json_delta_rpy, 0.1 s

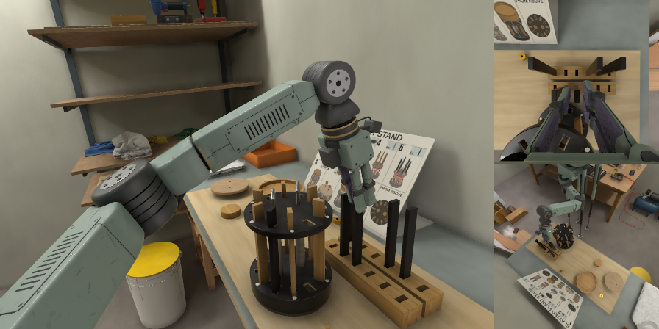R 782 343 1013, 31 3 -95, 11 -99 0, 21. Base. Camera 444 -100 1272, 23 92 -31, 96 -27 -9

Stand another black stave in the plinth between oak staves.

{"arm": {"position": {"x": -0.1, "y": -0.4, "z": -2.0}}}
